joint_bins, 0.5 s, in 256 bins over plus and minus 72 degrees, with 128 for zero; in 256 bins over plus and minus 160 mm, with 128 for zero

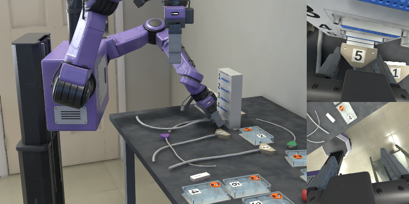R joints 164 -13 -56 80 157 126 85, 380 -447 432, 0 0 -100, 0 -100 0, 94. L joints 110 38 56 111 42 80 -101, 549 170 30, 47 18 -86, 35 -94 0, 69. Torso joints 662. Base. Camera 367 -1638 690, -3 95 -31, 100 3 -1

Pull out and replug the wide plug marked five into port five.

128 128 128 127 128 128 128 255 126 128 129 126 127 128 126 160 127 128 128 128
